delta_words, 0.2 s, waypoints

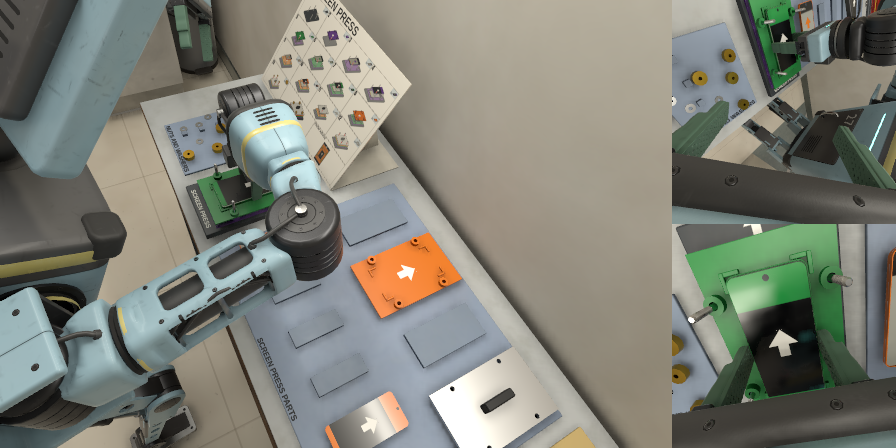R -109 736 581, 0 100 0, 46 0 -89, 68. L -226 561 777, 16 66 -73, -13 -72 -68, 110. Base. Camera 1631, 9 83 55, 99 -10 0

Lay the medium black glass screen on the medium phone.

R right 0 open 11 B500500500
